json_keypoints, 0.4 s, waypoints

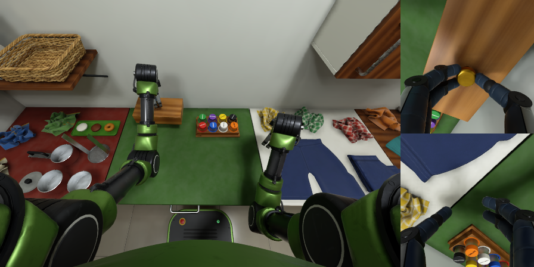R 472 -337 933, 7 0 -100, -76 64 -5, 45, tips 0 -32 146, 12 30 147, -12 31 147. L 676 231 972, 0 0 -100, 94 35 0, 19, tips 0 19 144, 12 -18 146, -12 -17 146. Base. Head 0 57. Camera 104 0 1565, 54 0 -84, 0 -100 0
{"right": {"points": [463.6, -336.8, 1052.4, 497.2, -357.6, 934.5, 447.2, -315.5, 930.9], "thumb": [0.0, -32.0, 145.7], "index": [11.5, 30.4, 146.6], "middle": [-11.5, 30.7, 146.8]}, "left": {"points": [676.0, 231.4, 1092.3, 694.3, 237.7, 972.3, 657.9, 224.1, 972.3], "thumb": [0.0, 18.7, 144.1], "index": [11.5, -17.5, 145.9], "middle": [-11.5, -17.1, 146.4]}, "base": [0.0, 0.0, 0.000], "head": [0.001, 1.002]}

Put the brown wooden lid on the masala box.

{"right": {"points": [463.4, -337.0, 1052.4, 497.2, -357.8, 934.5, 447.0, -315.6, 931.0], "thumb": [0.0, -31.5, 145.7], "index": [11.5, 29.8, 146.6], "middle": [-11.5, 30.1, 146.7]}, "left": {"points": [656.4, 77.7, 1111.9, 667.8, 80.9, 991.9, 644.9, 72.2, 992.0], "thumb": [0.0, -1.4, 135.4], "index": [11.5, -0.5, 138.9], "middle": [-11.5, 0.4, 139.4]}}
